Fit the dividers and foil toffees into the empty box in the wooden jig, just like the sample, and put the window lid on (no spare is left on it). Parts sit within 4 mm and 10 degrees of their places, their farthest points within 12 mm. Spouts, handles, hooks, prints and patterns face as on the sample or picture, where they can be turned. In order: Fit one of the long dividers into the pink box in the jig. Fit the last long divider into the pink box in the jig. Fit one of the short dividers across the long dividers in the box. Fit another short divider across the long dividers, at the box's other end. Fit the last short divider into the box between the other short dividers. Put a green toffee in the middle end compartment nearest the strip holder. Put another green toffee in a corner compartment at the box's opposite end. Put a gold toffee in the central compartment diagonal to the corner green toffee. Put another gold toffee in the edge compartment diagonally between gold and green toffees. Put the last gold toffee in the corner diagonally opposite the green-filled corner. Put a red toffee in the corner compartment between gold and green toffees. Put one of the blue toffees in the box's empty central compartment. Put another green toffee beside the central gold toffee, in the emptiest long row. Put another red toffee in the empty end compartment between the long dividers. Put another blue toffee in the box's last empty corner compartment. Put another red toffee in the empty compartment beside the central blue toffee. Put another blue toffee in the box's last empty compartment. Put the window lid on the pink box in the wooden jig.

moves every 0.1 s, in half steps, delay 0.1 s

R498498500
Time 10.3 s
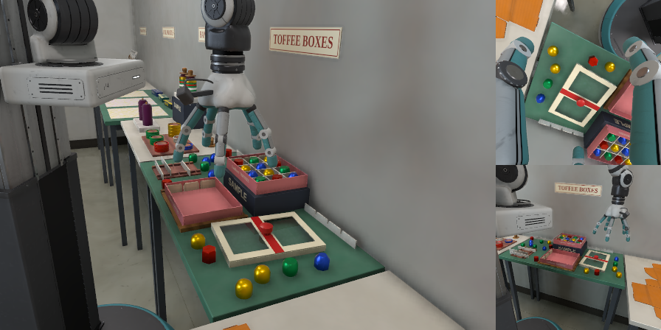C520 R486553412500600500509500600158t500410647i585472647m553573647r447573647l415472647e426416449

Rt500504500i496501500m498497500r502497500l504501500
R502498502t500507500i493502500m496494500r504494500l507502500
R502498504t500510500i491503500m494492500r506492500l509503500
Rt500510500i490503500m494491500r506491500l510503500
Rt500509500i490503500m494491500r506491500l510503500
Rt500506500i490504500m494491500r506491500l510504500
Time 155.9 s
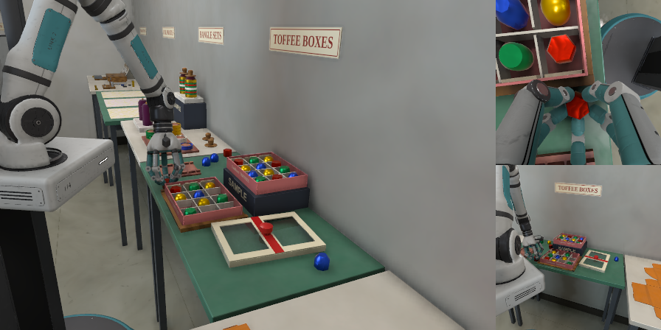C520 R434610514508595471422524557028t500478646i520493646m513518646r486518646l479493645e390468485

R500490498
R500480498
R503460492500504498500
R513442483500508498500
R530442464500514500500
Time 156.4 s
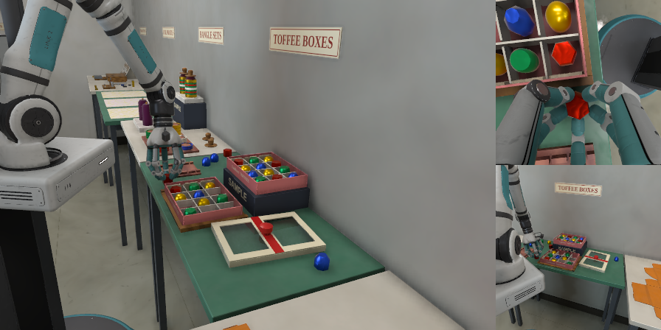C520 R435604513509595471423525559028t500478646i520493646m513518646r486518646l479493645e388467482

R544454445500522500500
R555474432500528500500
R561490426500530500500t500504498i494502497m496494497r505496498l505502498
R563498422498530500500t500505498r506495497
R563498422498530500500i493503497m496493497l506503498
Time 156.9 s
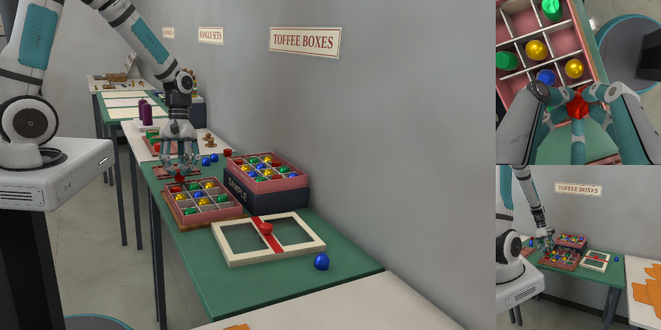C520 R448596496501595470438524575028t500478646i520493646m513518646r486518646l479493645e388464473

R563498422500532500500l506502498
R563502422500532498500m495493496r505494497
R563508424498530498500
R559516428498528498500
R548530441498524500500
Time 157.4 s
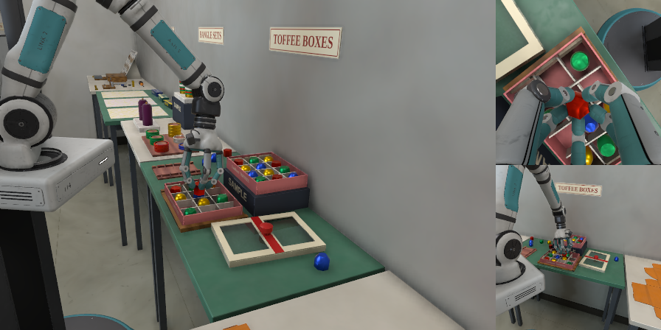C520 R466597475492595471463524590027t500478646i520493646m513517646r487518646l480493646e399467469

R533538456500518500500
R518530475500510498500
R507516489
R500506496
hold
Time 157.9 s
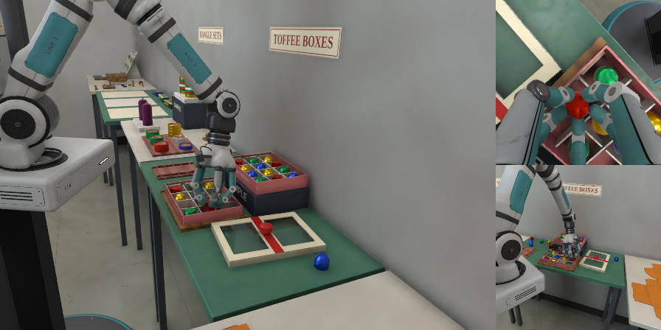C520 R473604467489595472474524593027t500478646i520493646m513517646r487518646l480493646e410472468

hold
R498504498
R498510498t500504498i495502497m496495497r504496498l504501498
Rt500501499i498501499m499498499r501499499l501500499
Rt500499500i501500500m500501500r500501500l499500500
hold
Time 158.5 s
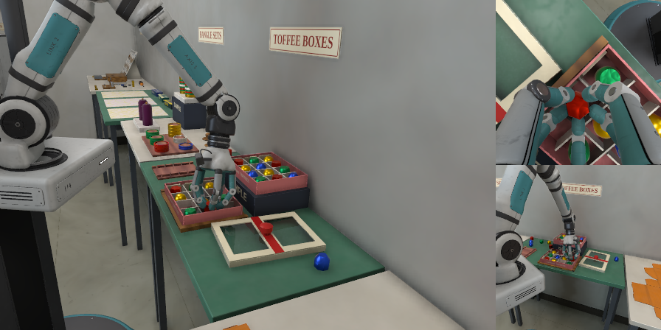C520 R473606467489595472474525593028t500478646i521493646m513518646r487518646l479493646e411473468

Rt500499500i501500500m501501500r500501500l499500500
Rt500499500i501500500r499501500
Rt500497500i503499500m502502500r498502500l497499500
hold
Ri503499500m502502500r499501500
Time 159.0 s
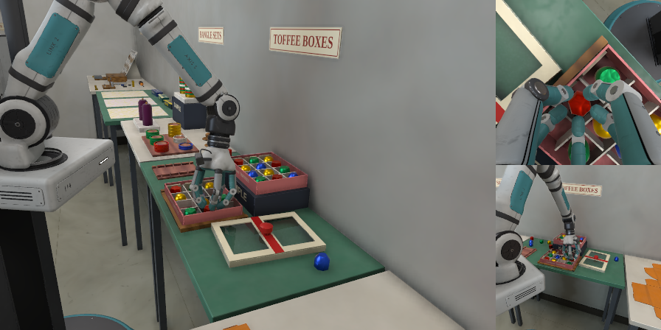C520 R473606467489595472474525593034t500475646i523492646m515520646r485520646l477493646e411473468

Rt500498500m501502500r500501500l498499500
Rr500501500
Ri501500500
hold
Rt500500501l499500501
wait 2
R500490498
R504480494t500498500i502499500m501501500r499501500l499500500
R517466483500500496500
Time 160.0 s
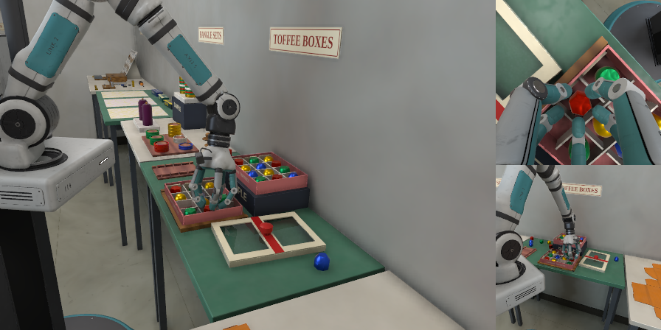C520 R473605467489595472473525593038t500473647i526492646m516522647r484522646l474491647e410473468

R532458472502502494500r499501500
R551468456503502492500
R566486443503502488500
R572496439501502488500
R574498437501502488500
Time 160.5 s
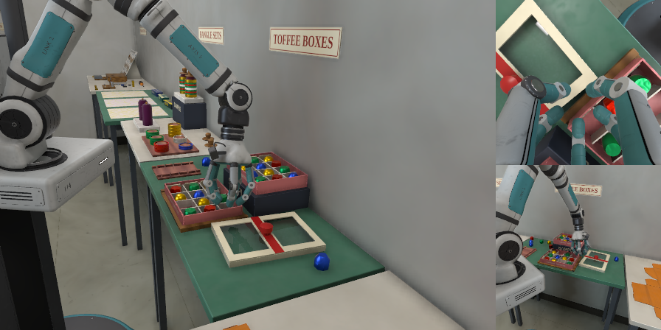C520 R486598456496596474477525594041t500471647i528491646m517523647r483523646l473491647e410472463

R574498437503500486500
R574496437503500486500
R574496437501502486500
R574498437501502486500
R574498439503502486500
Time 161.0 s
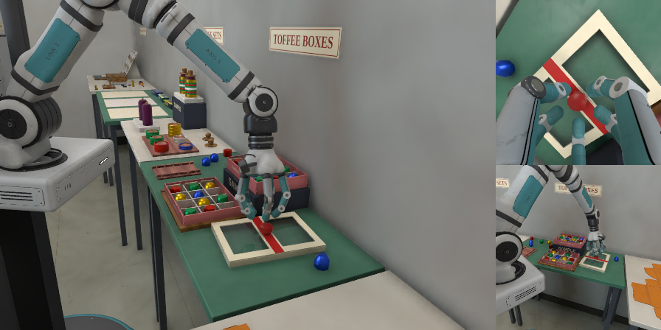C520 R508598439506597476481525595041t500471647i528491646m517523647r483523646l473491647e419478457

R574498439503502486500
R574498439501502486500
R572500439501502486500
R562508446501500488500
R549514457501500490500
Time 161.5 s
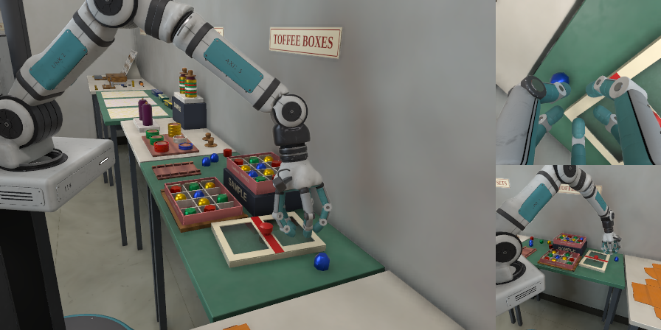C520 R529598423517596478486525596041t500471647i528491646m517523647r483523646l473491647e429486449

R532516472501500492500
R515514487
R504508496
hold
hold
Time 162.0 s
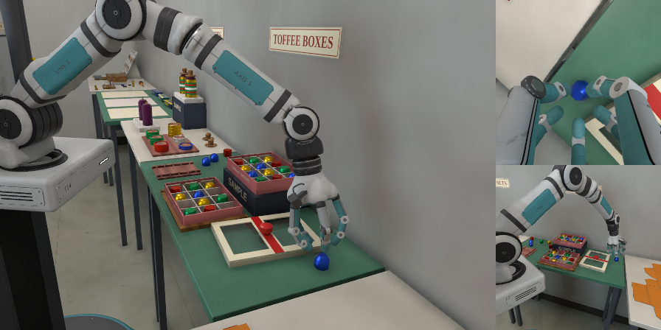C520 R535602418521595479487524596041t500471647i528491646m517523647r483523646l473491647e434492446

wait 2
R500510496
R504524494500498498500
R506536494500496498500
R506536494
R504526494
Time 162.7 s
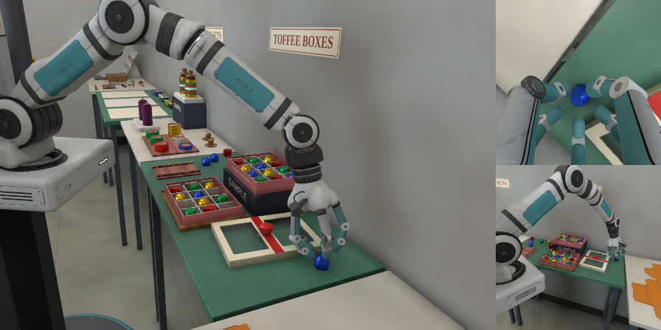C520 R536607417522595479485525596041t500471647i528491646m517523647r483523646l473491647e436495445

R502516496500500500500
R502506498
Rm500501500
hold
Rt500503500i499501500m499499500r501499500l502500500
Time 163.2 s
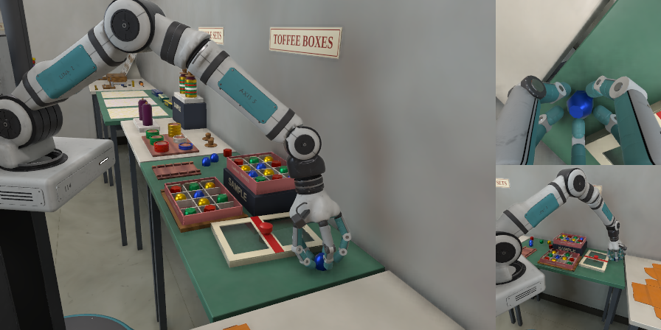C520 R537612416522595479485525596041t500471647i528491646m517523647r483523646l473491647e438498445

Rt500506500i495502500m497496500r503496500l506502500
Rt500509500i492503500m495493500r505494500l509503500
Rt500508500i490503500m493491500r506492500l510503500
Rt500501500i495501500m500499500r503496500l506502500
Rt500504498i497501498m498496498r501498499l504501498
R498500498t500507496i492503495m495492494r504494495l509503494
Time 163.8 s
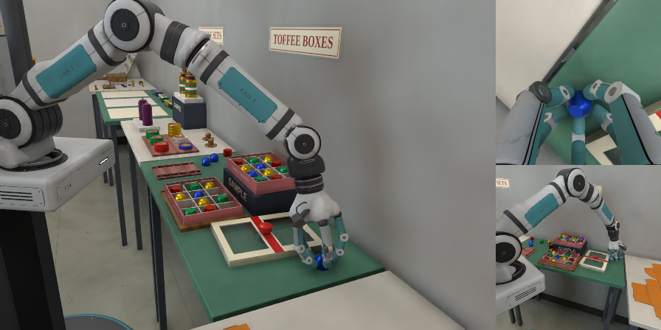C520 R537611416522595479485525596031t500477648i523493648m514520648r487519648l479493649e438497445

Rt500509495i490503494m493490494r505493494l511503493
Rt500508496r505493495l510503494
Rm494491495l509503495
hold
Rl509503496
hold
R498496500
R494490502
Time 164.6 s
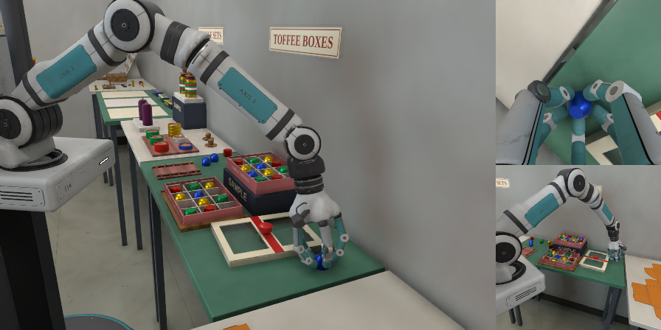C520 R537612416522595479485525596029t500478647i522493647m514519647r487518646l480494647e438497445

R489480509500498500500
R476460524500494500500
R461442541500492500500
R446440554500490500500
R436450564500488500500
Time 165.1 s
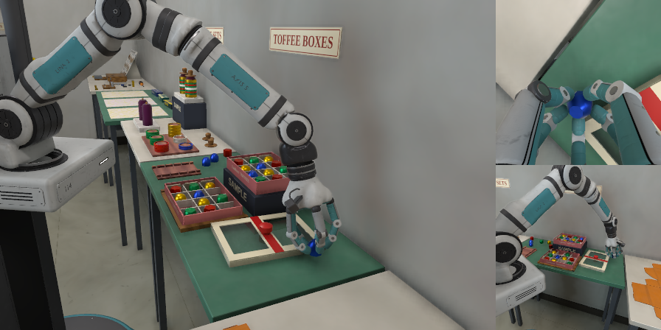C520 R532604421523595480481525595029t500478647i522493647m514519647r487518646l479493647e432490447

R433470569500486500500
R433486569500486502500
R433496569502486502500
R433498569502486500500
R433498569500486500500
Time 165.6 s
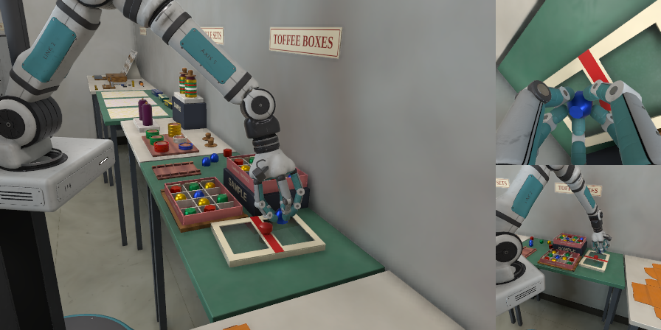C520 R515597440526595483470525592029t500478647i522493647m514519647r487518646l479493647e417476455

R433498569500486502500
R433500569502486502500
R432500567502486500500
R432504565500488500500
R436512563500488502500t500507497i490503495m495490495r505494497
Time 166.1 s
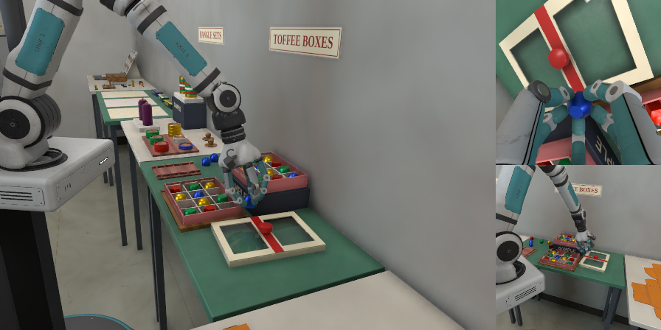C520 R496597460528595486458525587029t500478647i522493647m514519647r487518646l479493647e404469461

R449526552502490502500
R464534537502492500500
R479528519
R490516507500498500500
R496506500
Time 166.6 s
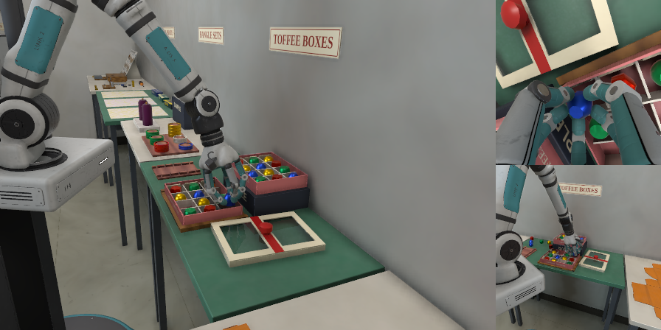C520 R485604472529595489451525583029t500478647i522493646m514519647r487518646l479494647e401468465

hold
hold
R498504498
R498508498t500505498i493502497m496493497r504495498l508502497
R498506498t500502499i497501499m499497499r501498499l503501499
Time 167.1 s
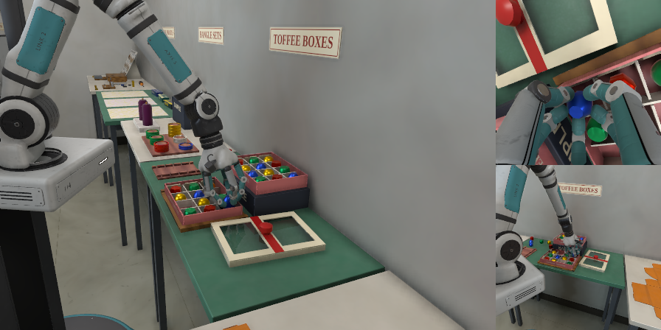C520 R484605473529595489450525583029t500478647i522493646m514519647r487518646l479494647e402468465

Rt500499500i501500500m500501500r500501500l499500500
hold
Rt500499500m500501500r499501500
Rt500499500i500500499l498500500
Rt500497499i502499499m502502499r498502499l496499500
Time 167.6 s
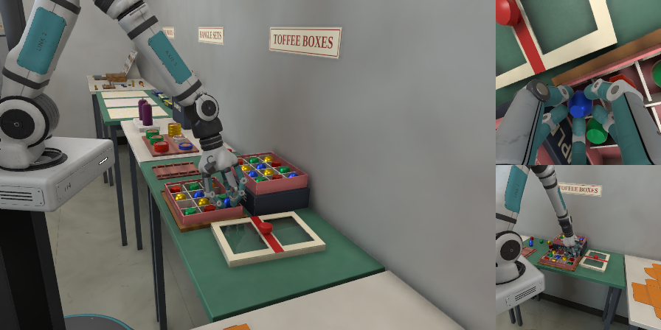C520 R484606473529595489450525583033t500476647i524492647m515521647r486520646l479493647e402468465

Ri503498499m502502499l495498500
Rt500498500i503499500m502502499r499502500l494498500
Ri501500500m501501500l494498501
Rl497499501
Ri499500500m499500500l500500501
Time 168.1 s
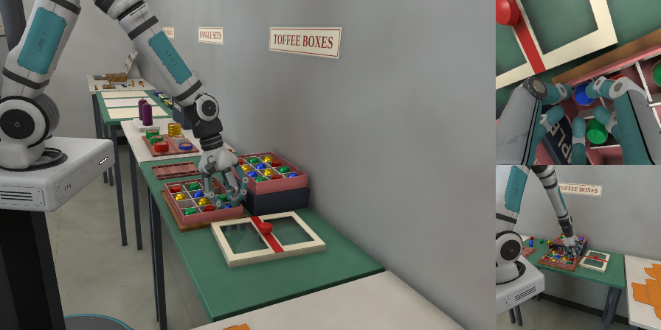C520 R484606473529595489450525583038t500473647i527491646m517523646r485522646l473491646e402468465

Rl502501500
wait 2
R500496498502500500500
R500494498506500498500
R502490496510500495500t500499500l499500500
R504488494514500493500m500499500
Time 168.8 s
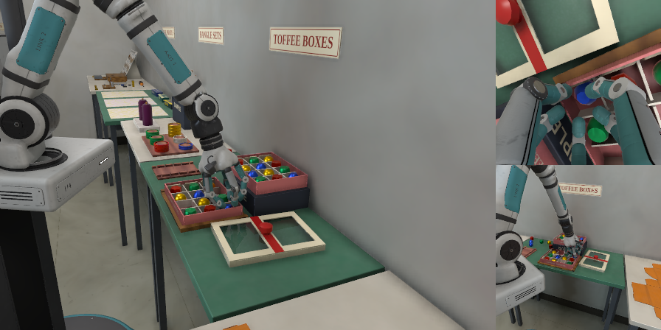C520 R485605473530595491451523584038t500473647i526491646m516523646r485522646l474492647e402468465

R508488493517500491500r499500500
R508492493517498489500
R504496494511498491500
R502498496506500496500
R500500498
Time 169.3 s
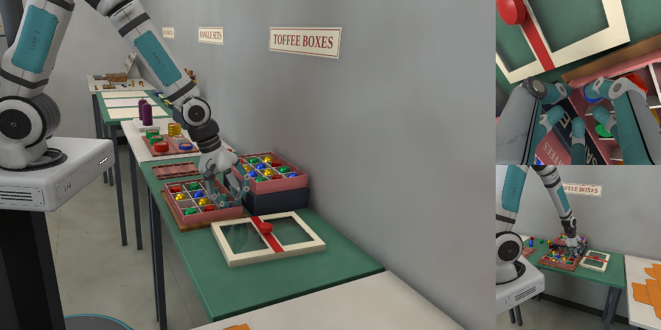C520 R487604472537593503451516586038t500472647i526491646m516522646r484522646l473492647e399467461

R498504498
R498502504
R501500510
R501498512
R501498510i500500501
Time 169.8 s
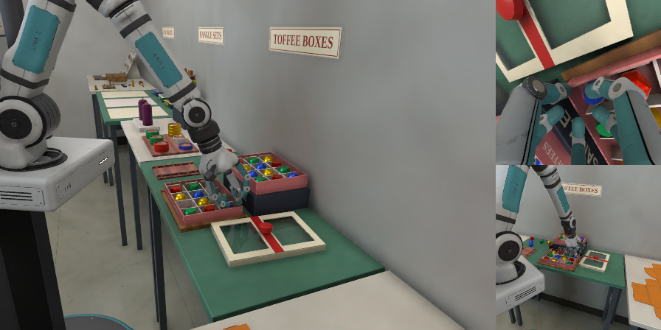C520 R487604473537593504451516586038t500472647i526491646m516522646r484522646l473492647e400467462

hold
R498496500
R498488496
R498482496
R498486496
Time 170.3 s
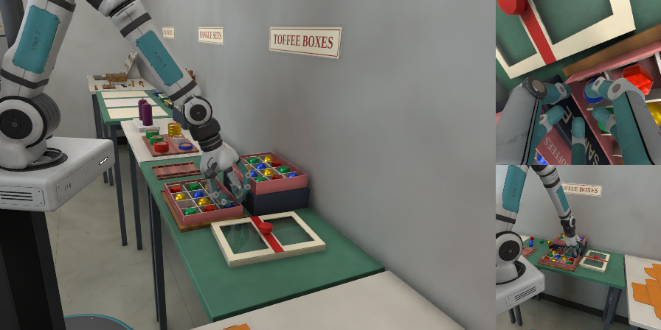C520 R487603474537593504451516586038t500472647i526491647m516522646r484522646l473492647e399467462

hold
hold
hold
R498494498500502500500
R496488498500504502500
R496490498496508506500
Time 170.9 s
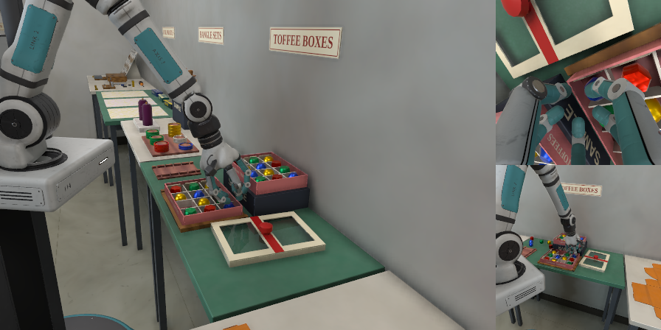C520 R487601474537593503452516586038t500472647i526491647m516522646r484522646l473492647e398466462

R494496498493512511500
R494500498491518513500
R494498498489522515500
R494496496489524517500
R492498497489524519500
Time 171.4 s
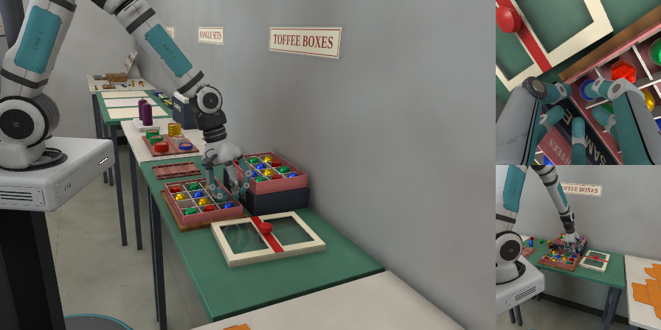C520 R486601474526596491464518592038t500472647i526491647m516522646r484522646l473492647e400467464

R492498497491524519500
R494498496491524519500
R494498496493524520500
R494500496493524520500
R494508496495520516500
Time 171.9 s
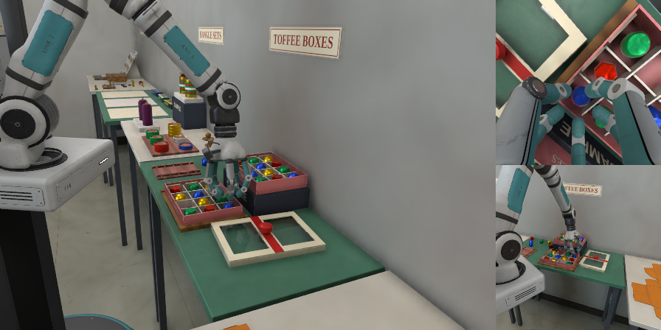C520 R484601473504598480483521596038t500472647i526491647m516522646r484522646l473492647e407471467

R494514498497514512500
R496514496499508508500
R498512498500504504500
R498510498
R498506498
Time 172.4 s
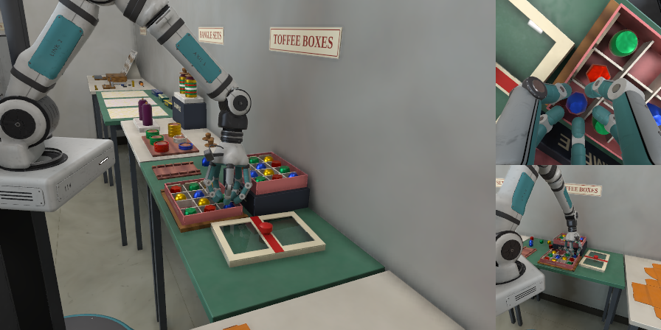C520 R483604472493597478490522597038t500472647i526491647m516522646r484522646l473492647e413474469

R498502494
R495500492
R495500492r499501501
R498498494
hold
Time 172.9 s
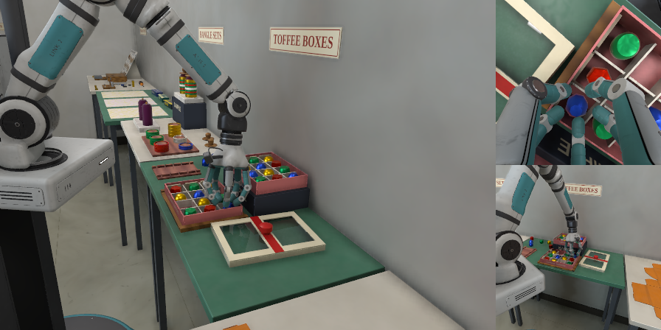C520 R482605471493597478490522597039t500472647i526491647m516522646r484522646l473492647e414475468

R498494498
R498488500
R498482502
hold
R498494498
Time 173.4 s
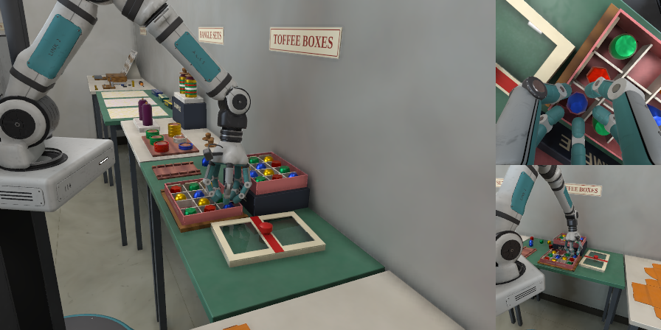C520 R482603471493597478490522597039t500472647i526491647m516522646r483523647l473492647e413474468

hold
hold
R496488504t500499500i501500500m501501501r500501500l499499500
R493476515500496498500
R482468535500490496500
R472468558500486496500m501501500
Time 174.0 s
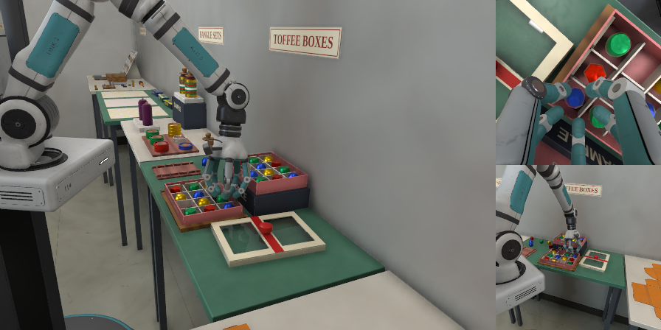C520 R482599474495597477488522597041t500471647i527491647m517523647r483523647l473491647e410473468

R467478578500482496500
R462492589500480496500
R462498595502478494500
R463498597504476494500
R462498595504476494500
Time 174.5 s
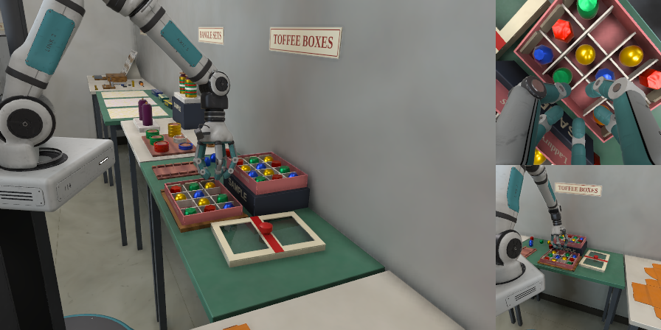C520 R473596497504597477472523593042t500471647i527491647m517524647r483523647l473491647e402469474

R466498595502478494500
R469498596502478496500
R469498598504478496500
R471498598504478494500
R475498598504476494500
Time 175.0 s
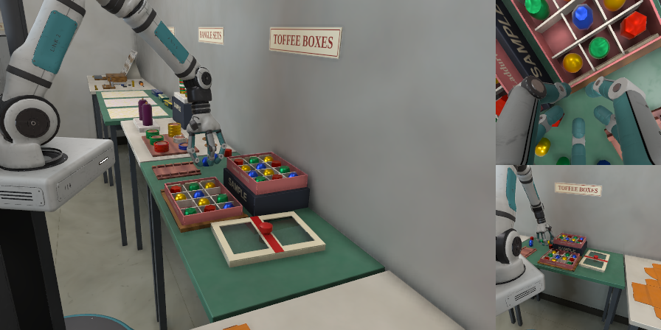C520 R464596525514597480453524585042t500471647i527491647m517524647r483523647l473491647e397470483

R479500598504476496500
R481498600506478496500
R485498599506478496500
R489498599506476496500
R495498601506476496500
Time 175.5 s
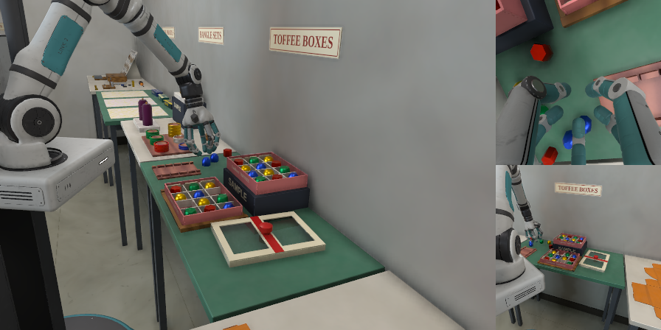C520 R460596553522597487437524574042t500471647i527491647m517524647r483523647l473491647e396474494

R501498600506478496500
R509498598506478496500
R519498597506476496500
R532498592506476496500
R544500585506478496500
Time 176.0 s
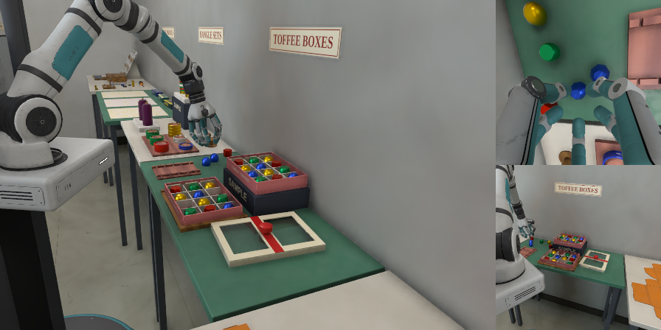C520 R463596581528596496423524559042t500471647i527491647m517524647r483523647l473491647e398483507

R551508569506480496500
R550518551506484496500
R536520530504490498500
R519514513502494498500
R506506502
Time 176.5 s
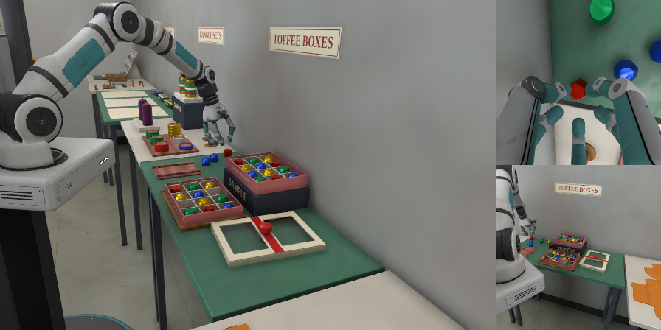C520 R474600596530595503416525548042t500471647i527491647m517524647r483523647l473491647e405495516

hold
hold
hold
R502510500
R506526502502498500500
R510536501
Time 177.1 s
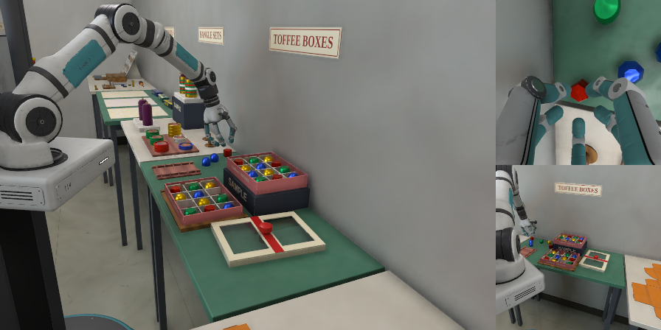C520 R475601596530595504416525548042t500471647i527491647m517524647r483523647l473491647e406496517

R510536499
R506526500
R502514500
R500504500
hold
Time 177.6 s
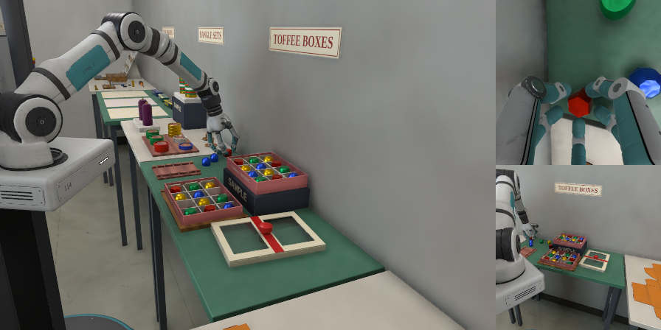C520 R478610597530595505415525547042t500471647i527491647m517524647r483523647l473491647e409501519

hold
Rt500502500i497501500m499498500r501498500l502501500
Rt500506500i494502500m496495500r503495500l506502500
Rt500509500i491503500m494492500r505492500l509503500
Rt500511500i494502500m493491500r506491500l511503500
Rt500506499i494502499m496495499r504495499l506502499
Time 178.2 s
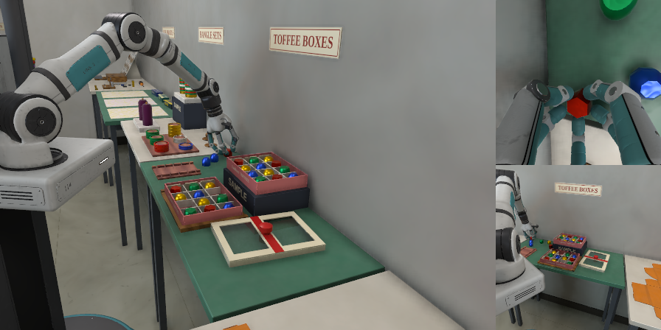C520 R478610597530595505415525547030t500478647i521493648m514519647r486519647l478493647e409501519

Rt500503498i495502497m497496497r503496497l504501497
Rt500505496i490503495m494492494r506492494l508503495
Rt500507496i489504494m493491494r507491494l510504494
Rr506492495
Rm494492495
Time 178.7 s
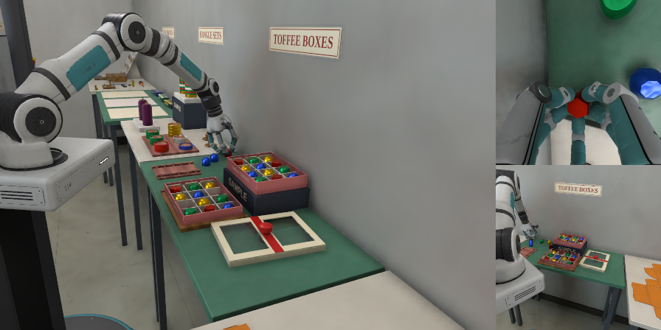C520 R478610597530595505415525547027t500479647i520493647m513518647r487518647l479493647e409501519

Ri491503495
hold
hold
R494488494
R485476487500502500500
R464454472500506500500
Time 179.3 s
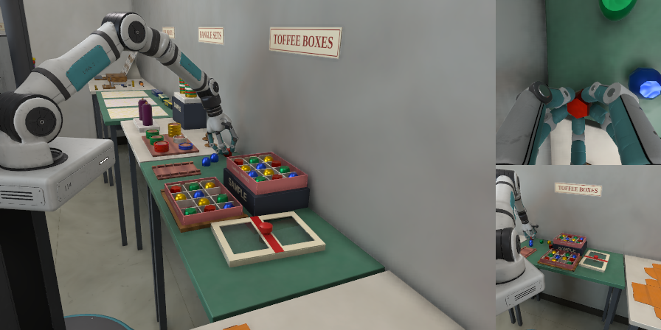C520 R478610597530595505415525547027t500479647i520494647m513518647r487518647l479493647e408500519

R447440458500508500500
R439446436500512500500
R440466418498514500500
R450484407498514500500
R463494402500514500500
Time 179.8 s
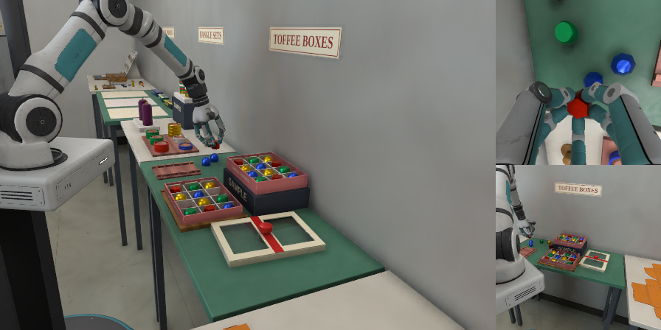C520 R464598583531595502420525554027t500479647i520494647m513518647r487518647l479493647e399484508

R477498397500516502500
R487498395498516502500
R495500394498514500500
R503500394500514500500
R509498395500516500500
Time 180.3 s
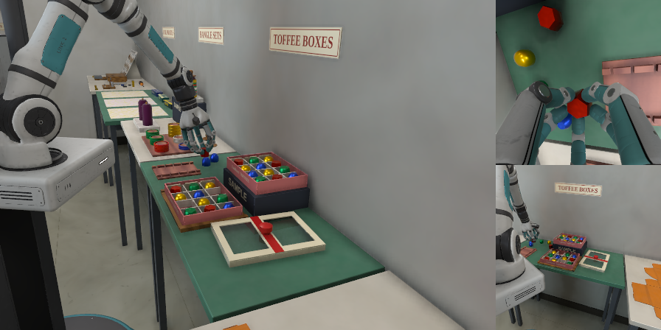C520 R459597558531595498427525564027t500479647i520494647m513518647r487518647l479493647e393472493

R515498397498516500500
R521498396498514500500
R523498396500514500500
R525498398500516500500
R529498400498514500500i492502496m493492495r506492495l509504495
